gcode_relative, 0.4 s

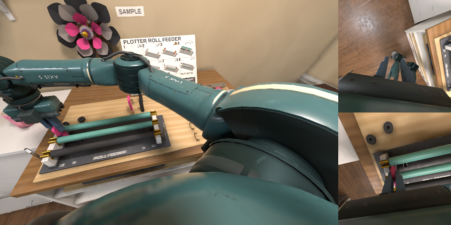R 549 34 954, 1 0 -100, -52 -85 -1, 7. L 330 330 1051, 0 0 -100, 34 -94 0, 32. Base. Head -45 45. Camera 86 -58 1296, 50 -50 -71, -71 -71 0

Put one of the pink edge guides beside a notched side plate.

T1 G91 G1 X0.1 Y0.3 Z0.0 A0.1 B-0.2 C0.0 S22.2
